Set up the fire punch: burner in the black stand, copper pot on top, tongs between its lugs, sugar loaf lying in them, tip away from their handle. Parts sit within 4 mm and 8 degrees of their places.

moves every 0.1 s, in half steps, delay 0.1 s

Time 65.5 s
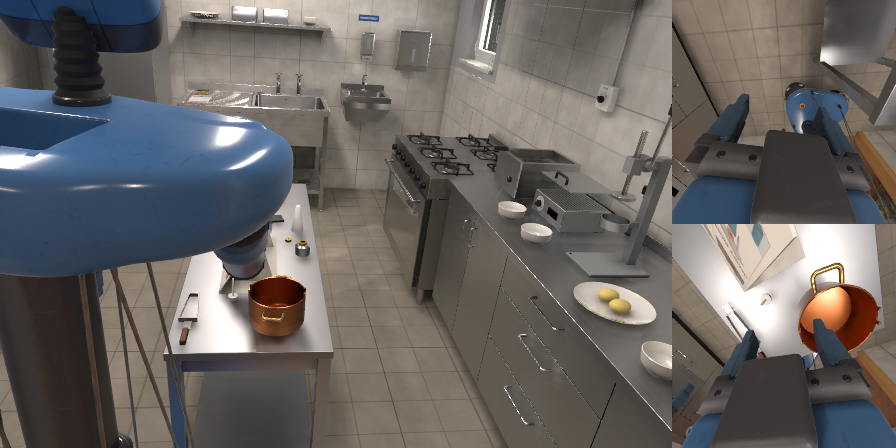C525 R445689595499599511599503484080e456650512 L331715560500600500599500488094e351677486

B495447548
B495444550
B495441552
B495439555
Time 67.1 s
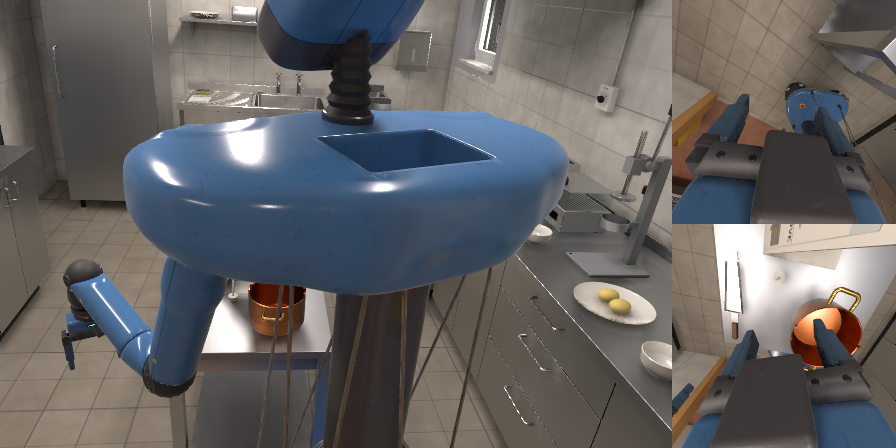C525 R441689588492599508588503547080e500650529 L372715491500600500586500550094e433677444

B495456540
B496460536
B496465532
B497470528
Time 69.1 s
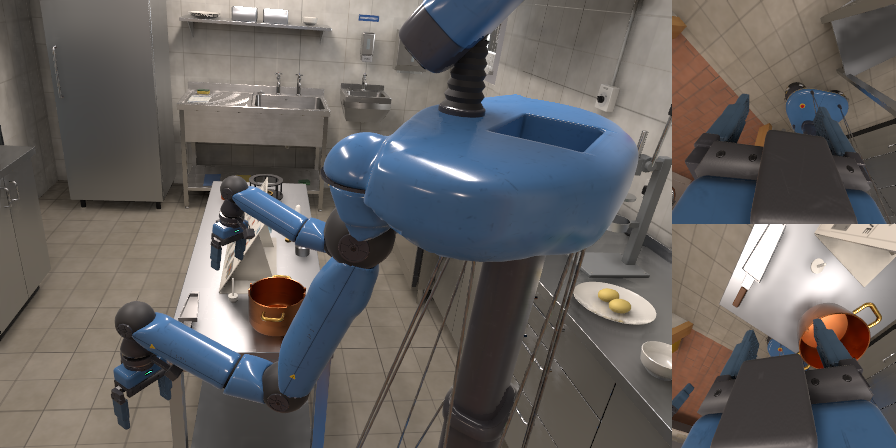C525 R432689572489599504557503582080e512650545 L414715454500600500555500584094e490677439

B491444574
B491442577
B490440580
B490440580
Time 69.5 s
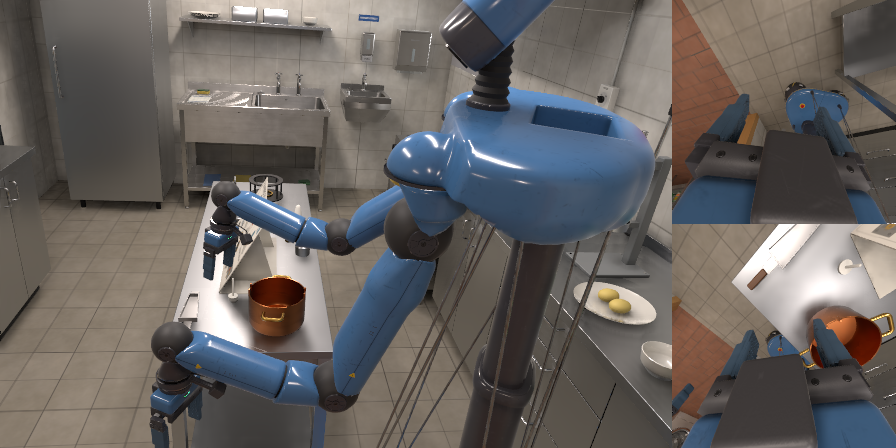C525 R429688558489599501538503593080e512650550 L437715439500600500535500594094e514677442

B491439581
B491440580
B490441579
B490442577
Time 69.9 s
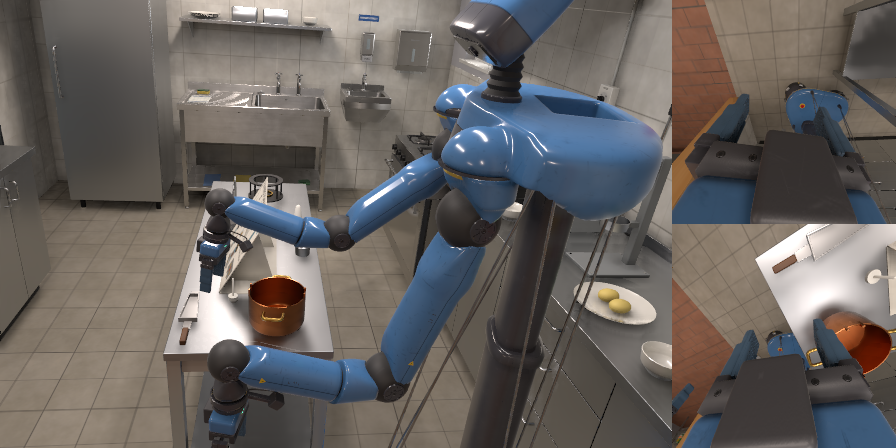C525 R428688543489599498514503599080e511650556 L465715430500600500511500599094e539677451

B491445573
B491448570
B492451566
B492454561
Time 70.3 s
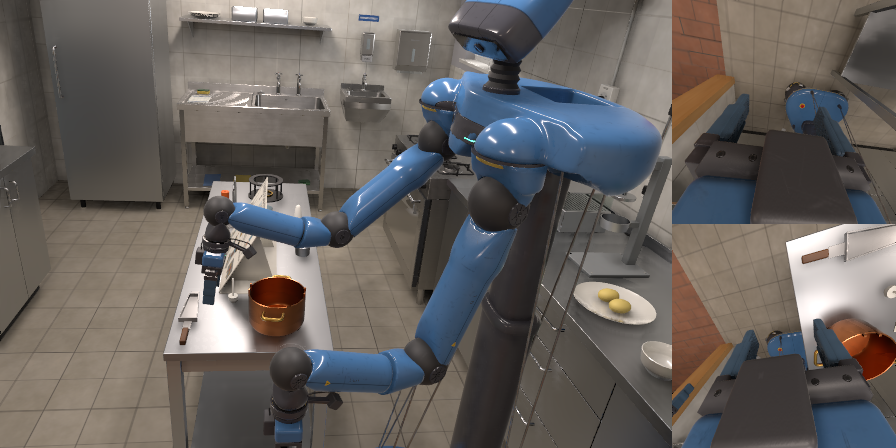C525 R431688531489599496494503600080e509650560 L489715427500600500490500600094e560677465

B493459555
B493464548
B494469541
B494475535
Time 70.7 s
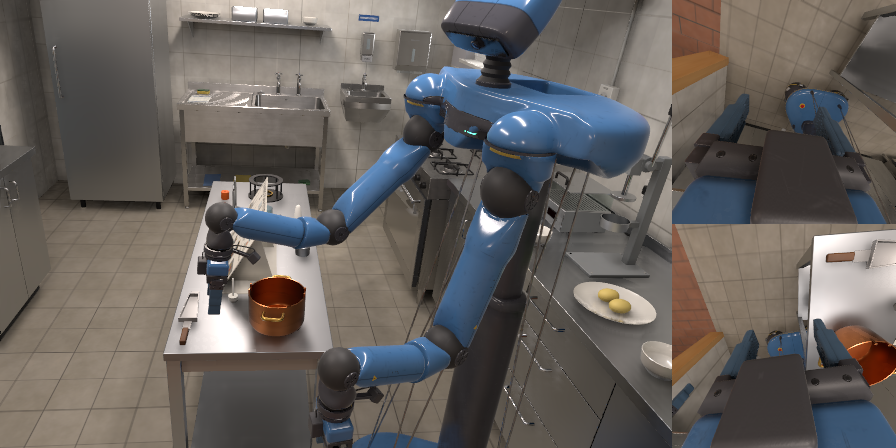C525 R434689521490599494476503597080e506650563 L511715429500600500473500596094e573677478

B496481527
B497486519
B498492511
B499497504
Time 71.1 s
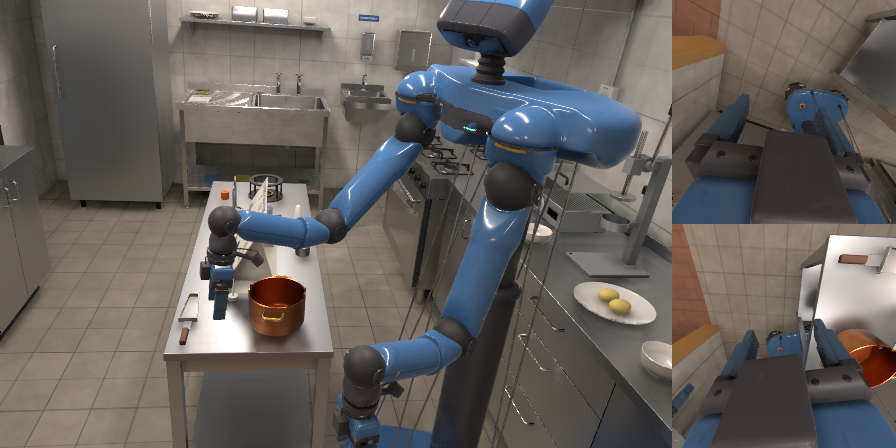C525 R437688515491599493467503594080e505650565 L522715432500600500463500593094e578677485

R501500498 B499496500
B498491499
B496486499
B494481499
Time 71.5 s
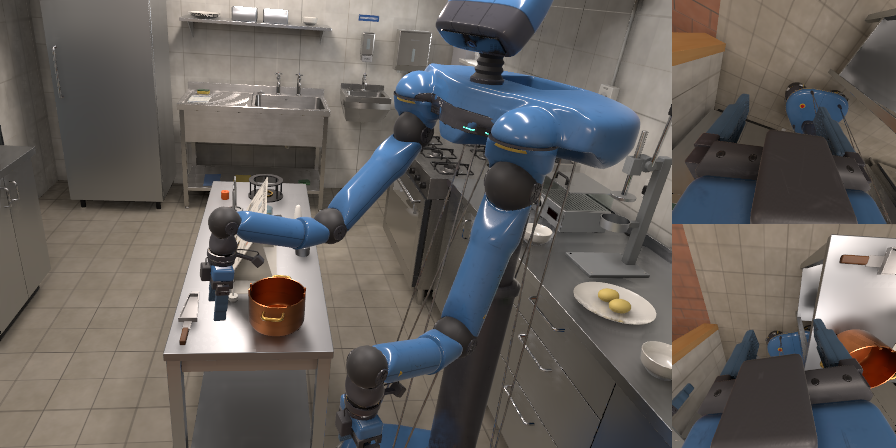C525 R438689515491599493465503594080e505650567 L524715432500600500462500593094e579677487

B493475499
B492470499
B490466500
B489462500
